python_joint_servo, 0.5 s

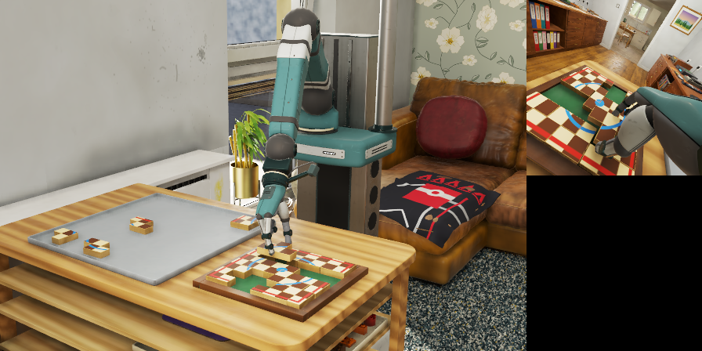R joints -21 43 104 -7 26, 624 245 53, 0 28 -96, 100 0 0, 37, tips 15 11 125, 16 81 126, 7 44 65. Torso joints 561. Base. Camera 1786 1024 610, -79 -56 -27, -58 82 0
arm.servo_j([-0.363, 0.750, 1.822, -0.129, 0.454])
arm.gripper.move(0.037)
arm.move_thumb(0.015, 0.011, 0.125)
arm.move_index(0.016, 0.081, 0.126)
arm.move_middle(0.007, 0.044, 0.065)
torso.move(0.561)
base.move(0.000, 0.000, 0.000)

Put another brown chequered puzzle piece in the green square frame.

arm.servo_j([-0.363, 0.757, 1.826, -0.149, 0.479])
arm.gripper.move(0.022)
arm.move_thumb(0.017, 0.018, 0.124)
arm.move_index(0.016, 0.074, 0.125)
arm.move_middle(0.007, 0.045, 0.064)
